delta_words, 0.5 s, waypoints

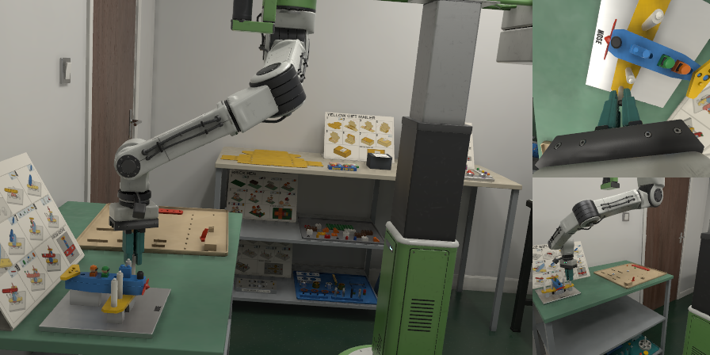R -259 438 1189, 0 100 0, -87 0 -50, 11. Base. Camera 528, 1 20 98, 100 -7 0

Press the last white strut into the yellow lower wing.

R away 1 open 12 B500500500
